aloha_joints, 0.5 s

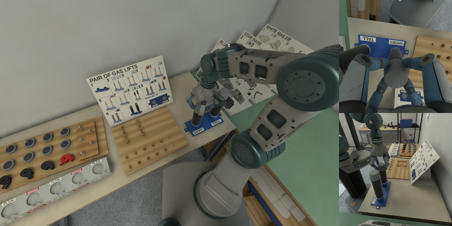R joints 41 -69 -2 129 -1 54 -52, 429 21 198, -1 0 -100, 17 99 0, 47, tips 0 -32 157, 33 0 157, 0 34 157, -33 0 157. Torso joints 587. Base. Head 1 57. Camera 10 164 786, 55 1 -84, 2 -100 0
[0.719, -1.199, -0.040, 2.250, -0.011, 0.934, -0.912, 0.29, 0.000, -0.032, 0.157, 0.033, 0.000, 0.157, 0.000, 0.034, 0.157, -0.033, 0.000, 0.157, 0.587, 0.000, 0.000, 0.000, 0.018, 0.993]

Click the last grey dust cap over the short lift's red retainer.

[0.719, -1.198, -0.036, 2.251, -0.012, 0.929, -0.913, 0.40, 0.000, -0.043, 0.157, 0.043, 0.000, 0.157, 0.000, 0.043, 0.158, -0.043, 0.000, 0.157, 0.587, 0.000, 0.000, 0.000, 0.016, 0.993]
